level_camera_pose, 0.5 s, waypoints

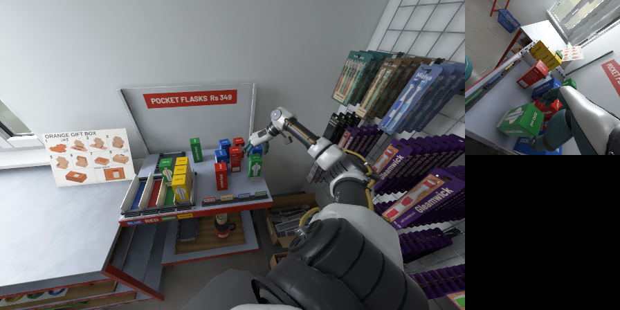R 118 498 594, -2 99 17, -99 0 -11, 70, tips 15 4 124, 24 89 125, 6 89 125, -10 40 66, -21 39 60. Base. Head -40 40. Camera 674, 0 65 76, 100 0 0
R530624398498599517401500489070t500500500i500500500m500500500r500500500l500500500 B500500500 E500500

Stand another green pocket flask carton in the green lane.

R530625399498599517401500489070r500500499 E501500
